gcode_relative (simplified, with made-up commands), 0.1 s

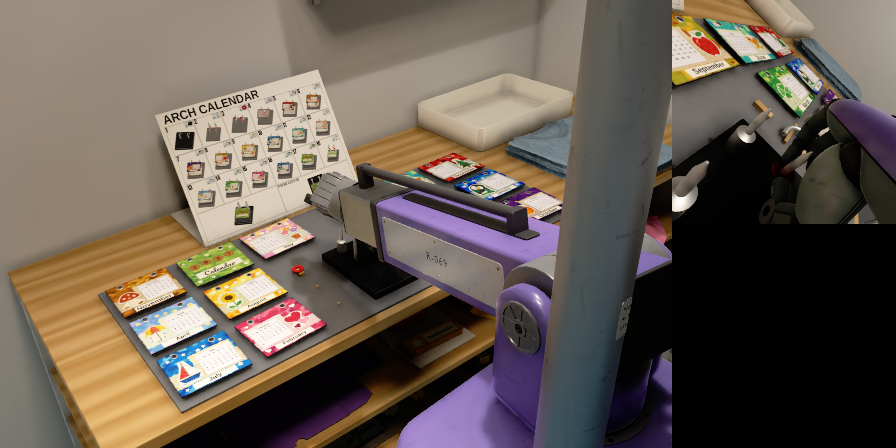R 642 -241 39, 2 -18 -98, 13 -97 19, 1, tips 17 32 103, 19 61 105, 6 34 79, -8 29 71, -17 31 63. Base. Camera -244 536 785, 69 -51 -51, -63 -78 -6

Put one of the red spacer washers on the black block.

G91 G1 X-0.3 Y0.2 Z-3.5 A0.0 B0.0 C0.0 S0.2
